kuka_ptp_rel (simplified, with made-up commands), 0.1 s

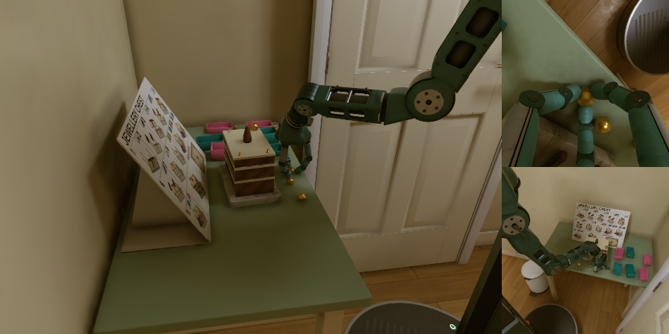R joints 5 11 77 -29 -59 -132, 486 -81 815, -1 0 -100, -71 70 1, 16, tips 0 -15 152, 14 8 152, -15 8 152. Torso joints 787. Base. Camera 254 797 1331, 33 -81 -49, -93 -37 -1

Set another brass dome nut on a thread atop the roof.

PTP_REL {A1 0.00, A2 -0.13, A3 1.03, A4 0.25, A5 -0.79, A6 -0.49}
GRIP(1.1)
